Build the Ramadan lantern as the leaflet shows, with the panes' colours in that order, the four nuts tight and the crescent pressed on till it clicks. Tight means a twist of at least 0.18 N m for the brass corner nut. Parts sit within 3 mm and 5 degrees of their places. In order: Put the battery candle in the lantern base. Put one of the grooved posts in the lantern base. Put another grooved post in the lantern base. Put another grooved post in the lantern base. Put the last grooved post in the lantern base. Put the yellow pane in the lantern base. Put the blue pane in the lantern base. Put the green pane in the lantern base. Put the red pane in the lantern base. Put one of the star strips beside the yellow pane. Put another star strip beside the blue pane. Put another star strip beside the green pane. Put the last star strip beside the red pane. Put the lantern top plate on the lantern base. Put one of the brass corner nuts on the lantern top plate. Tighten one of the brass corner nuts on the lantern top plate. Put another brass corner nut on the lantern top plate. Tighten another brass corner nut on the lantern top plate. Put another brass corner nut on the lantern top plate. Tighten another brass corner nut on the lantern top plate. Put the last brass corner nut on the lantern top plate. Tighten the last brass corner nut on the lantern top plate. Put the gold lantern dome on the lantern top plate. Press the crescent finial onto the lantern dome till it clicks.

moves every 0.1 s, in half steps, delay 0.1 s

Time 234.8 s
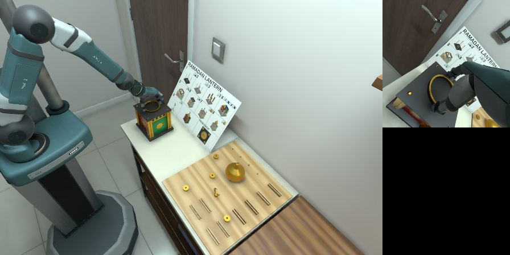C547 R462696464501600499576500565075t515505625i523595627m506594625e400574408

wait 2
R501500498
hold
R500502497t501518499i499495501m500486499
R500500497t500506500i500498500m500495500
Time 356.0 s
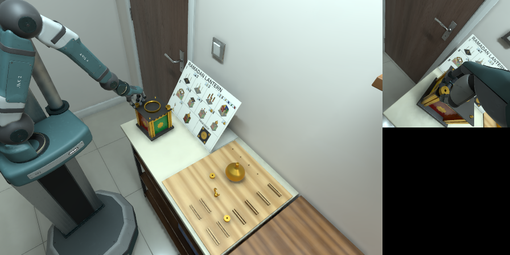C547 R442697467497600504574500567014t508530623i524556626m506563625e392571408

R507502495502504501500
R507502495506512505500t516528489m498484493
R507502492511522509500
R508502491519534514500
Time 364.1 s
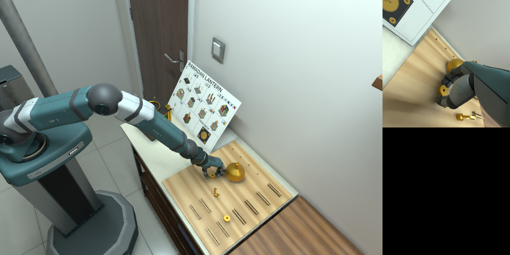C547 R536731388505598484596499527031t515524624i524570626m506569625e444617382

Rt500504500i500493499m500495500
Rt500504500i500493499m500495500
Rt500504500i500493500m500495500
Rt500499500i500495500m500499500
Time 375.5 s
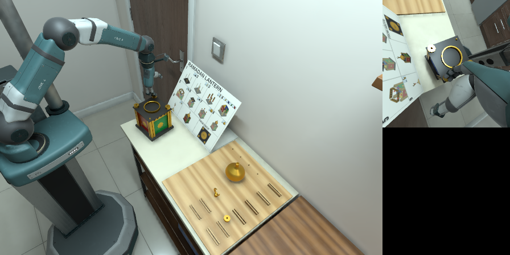C547 R467686492528580553462560429081t515499624i524595625m506596626e406589426

R490492502501452498500i500506498m500497499
R485498503501422498500i498491502m500495499
R482500503500398500500i498487503m500495500
R477500499500386500500i499488503
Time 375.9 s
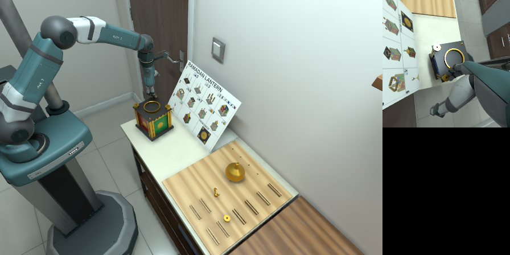C547 R464684492511580559485560422087t515499624i525606622m506597625e405587425

R477500493500386500500
R478500489500386500500
R482500487500386500500
R486502483500384500500
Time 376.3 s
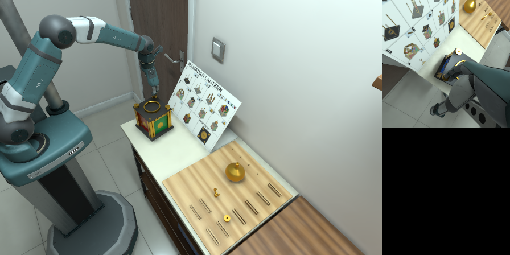C547 R458684491465580549546560435080t515499624i524594625m506594625e405586423

R489502480500384500500
R493500478500384500500
R497500476500384500500
R502502476500384500500
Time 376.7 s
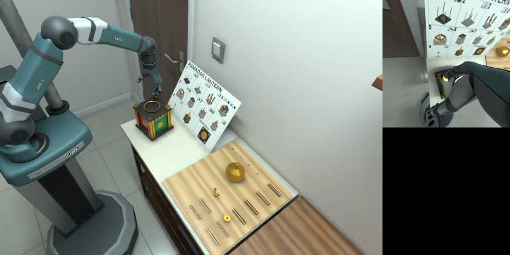C547 R455684485440580508579560489080t515499624i524594625m506594625e407587423

R507502477500384500500
R511500481500384500500
R514500483500382500500
R517500486500382500500
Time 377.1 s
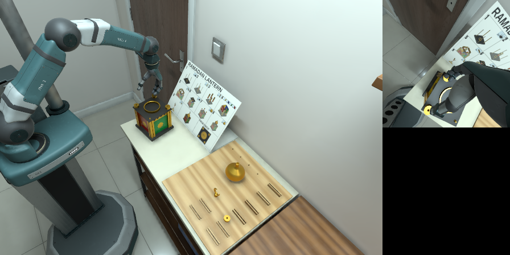C547 R456685479453580462562560551080t515499624i524594625m506594625e408589424

R520500489500382500500
R524500494500380500500
R523502498500380500500
R523502504500380500500
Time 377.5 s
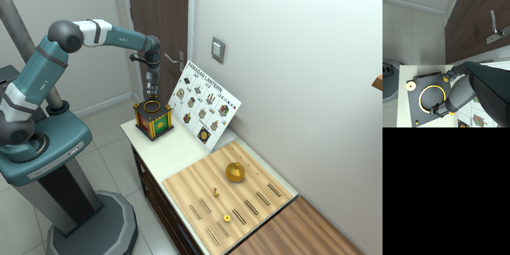C547 R462685476497580440504560580080t515499624i524594625m506594625e409591425

R522500508500380500500
R518500513500380500500
R514500517500380500500
R511500520500380500500
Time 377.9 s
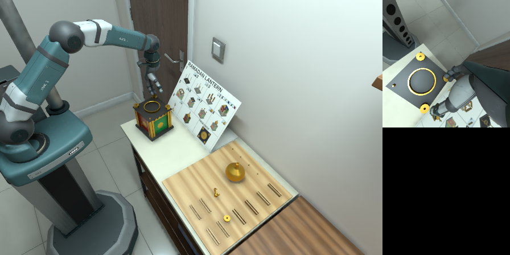C547 R468685478543580458443560556080t515499624i524594625m506594625e409592427

R507500522500378500500
R502500523500380500500
R499500523500384500500
R494500519500404500500
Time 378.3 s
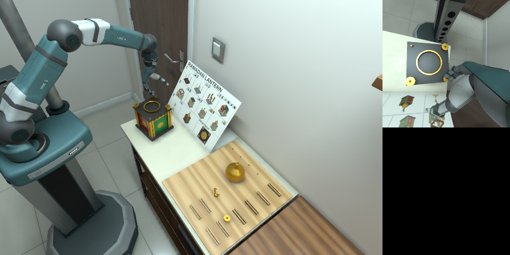C547 R471685485560580505420560493080t515499624i524594625m506594625e407591427

R494502513500430500500
R496512507500462500500
R499522502500486500500
R500518500
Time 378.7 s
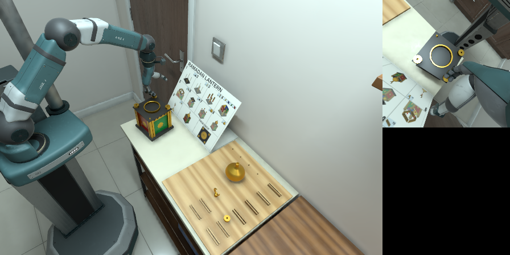C547 R469686489549580534434560454080t515499624i524594625m506594625e407590427

Ri500503500
hold
Ri500506500m501503500
R504514501501504498500
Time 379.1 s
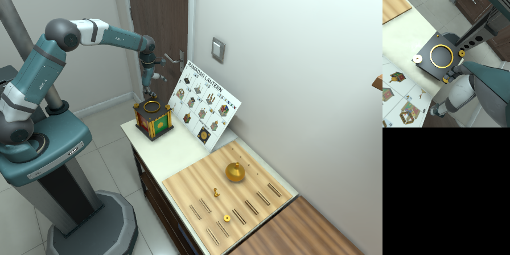C547 R469687489548580534435559453076t515499624i524590626m506592625e407590427

R507514498503524497500i500507499m501504500
R508516494503550497500i500508499
R509516487501582498500i500509498m500504500
R509516481501606498500i500510498
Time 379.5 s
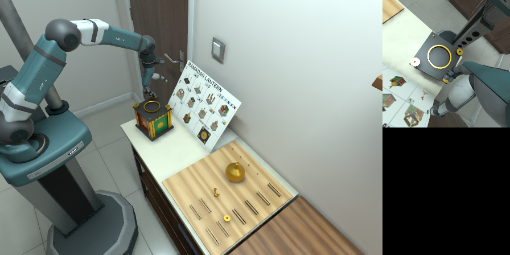C547 R469687487554580527428560464076t515499624i524589626m507592625e407591427

R506514478501620498500i501512498m500505500
R500514476501622498500i501512499
R496514478501622498500i501513499m500506501
R490516478501624498500i501513498
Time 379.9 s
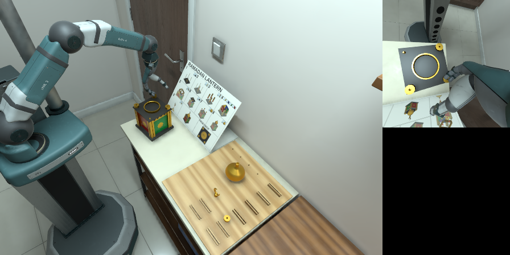C547 R470687482557580481424560524077t515499624i523590625m506593624e409593428

R484516481501624498500i501514498
R482516484500624500500i502515497
R481516489499624502500
R477518493499622502500i502516497
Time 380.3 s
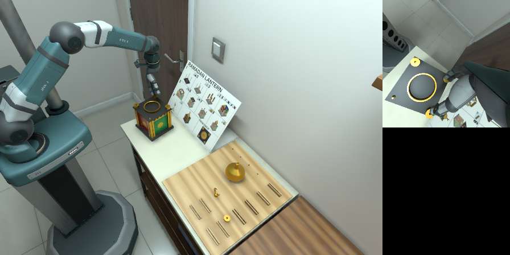C547 R466686477524580445469560574078t515499624i523590626m506594625e410592427

R477518499499622502500
R476518503499622502500i502517496
R479518509497622503500
R481516513499620504500i502517496
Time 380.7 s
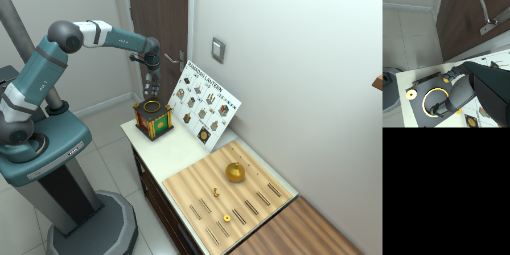C547 R459687477475581447535559573078t515499624i523591626m506594625e409590425

R486516517499620504500i503518496m500505501
R489516519499620504500
R493516523498620506500
R498518524498618506500i503518496
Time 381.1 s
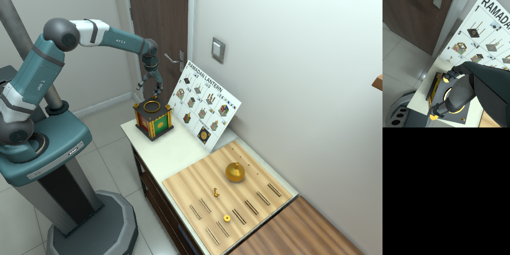C547 R455687482444581484578558524079t515499624i523593625m506594625e408588423

R503518524498618506500
R506518521499616504500
R510518519499616504500
R514518517499618504500
